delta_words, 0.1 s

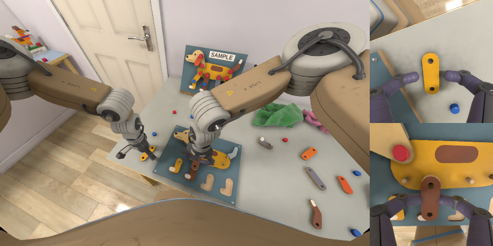R 54 512 180, 1 100 -1, 92 -1 -39, 23, tips 0 -22 129, 0 18 130. L -178 540 222, 0 100 -1, -81 0 59, 38, tips 0 28 130, 0 -27 131. Base. Head 0 53. Camera 555, 0 80 59, 100 0 0

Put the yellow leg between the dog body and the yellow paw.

R down 3 close 15t500509496i500486493 L down 15 near 1 tipaway 0 open 1t500500500i500499500 B500500500 E501500
